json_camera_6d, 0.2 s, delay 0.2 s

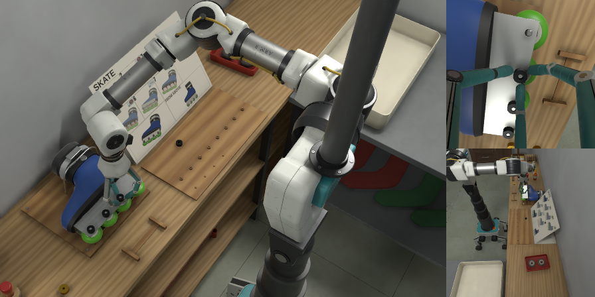R -292 136 1627, -4 60 80, 60 65 -46, 25, tips 0 -19 199, 17 9 199, -16 9 199. Base. Camera 1487, 4 -60 -80
{"arm": {"position": [-0.292, 0.136, 1.627], "rotation": [0.798, -0.457, 0.392, 0.601, 0.652, -0.462], "gripper": 0.025, "thumb": [0.000, -0.019, 0.199], "index": [0.017, 0.009, 0.199], "middle": [-0.016, 0.009, 0.199]}, "base": [0.000, 0.000, 0.000]}

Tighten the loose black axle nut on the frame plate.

{"arm": {"position": [-0.292, 0.136, 1.627], "rotation": [-0.165, -0.790, 0.591, 0.985, -0.106, 0.134], "gripper": 0.026, "thumb": [0.000, -0.019, 0.199], "index": [0.016, 0.009, 0.199], "middle": [-0.016, 0.010, 0.199]}, "base": [0.000, 0.000, 0.000]}
